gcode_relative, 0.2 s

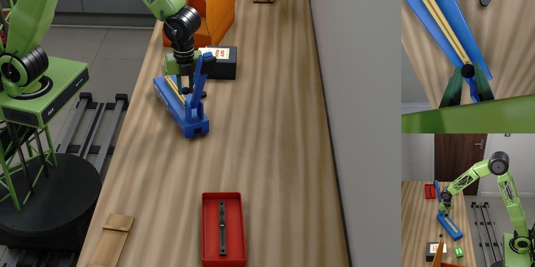R 717 -50 105, 1 0 -100, 87 49 1, 25. Base. Camera 1272 -1378 1088, -28 73 -62, 94 35 -2

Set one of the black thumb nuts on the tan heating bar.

G91 G1 X-1.7 Y-2.2 Z-11.6 A0.0 B0.0 C0.0 S16.5
